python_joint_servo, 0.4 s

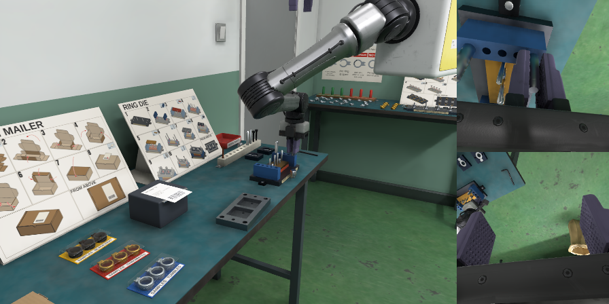R joints 123 24 -108 69 119 -98 42, 598 -170 1393, 0 0 -100, 0 -100 0, 94. L joints 43 48 -84 121 48 -82 2, 332 188 881, 0 0 -100, -96 -28 0, 11. Torso joints 463. Base. Camera -418 1217 1271, 69 -65 -31, -68 -73 0
right.servo_j([2.151, 0.428, -1.884, 1.205, 2.077, -1.711, 0.729])
right.gripper.move(0.094)
left.servo_j([0.746, 0.832, -1.465, 2.120, 0.836, -1.431, 0.028])
left.gripper.move(0.011)
torso.move(0.463)
base.move(0.000, 0.000, 0.000)

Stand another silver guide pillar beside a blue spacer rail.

left.servo_j([0.744, 0.831, -1.466, 2.117, 0.834, -1.430, 0.027])
left.gripper.move(0.021)
